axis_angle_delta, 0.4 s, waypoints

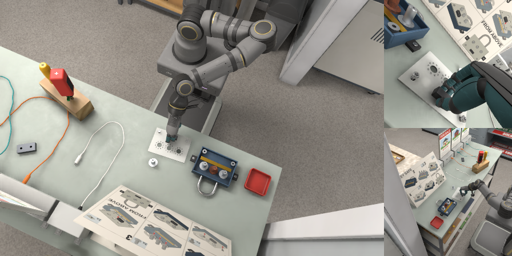R 436 94 18, 7 2 -100, 100 5 7, 9, tips 11 27 105, 18 48 106, 4 49 106. Base. Camera 779 216 990, -39 -7 -92, -39 92 9

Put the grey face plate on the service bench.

position: 0.0 0.0 0.0; rotation: 0.15 -0.90 -0.41 0.1; gripper: 1.2; thumb: 0.0 -0.2 0.0; index: 0.1 0.1 0.0; middle: 0.0 0.2 0.0
base: 0.0 0.0 0.0
